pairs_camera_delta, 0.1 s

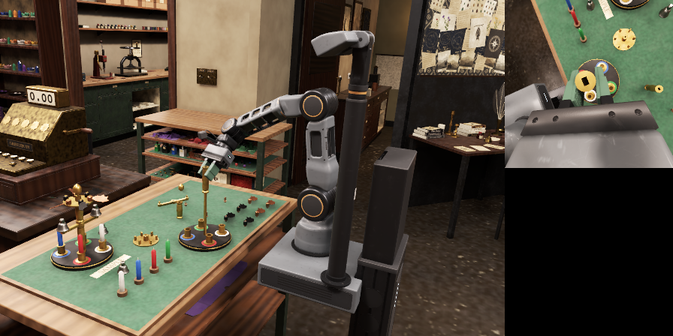R -157 22 1462, -50 81 -30, -75 -23 62, 21. Base. Camera 731, 4 -95 -30

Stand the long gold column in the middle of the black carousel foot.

position x=+0 y=+5 z=+1 grip=-20
